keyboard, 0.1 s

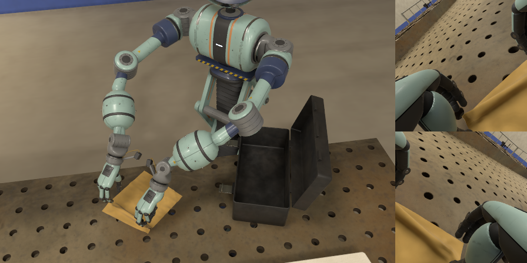R -364 1149 820, -1 100 -2, -51 -2 -86, 37, tips 15 21 125, 24 73 125, 6 73 125, -10 40 66. L -223 1153 723, -1 100 -1, 62 1 78, 37, tips 15 -21 124, 24 -73 125, 7 -73 125, -10 -40 66. Camera 1212, -3 71 71, 100 4 0

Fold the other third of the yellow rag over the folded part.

R> d7 r9 w9 x1 thumb 0 1 0 middle 0 -1 0 L> d6 r9 w9 x2 thumb 0 -3 0 index 0 1 0 middle 0 2 0
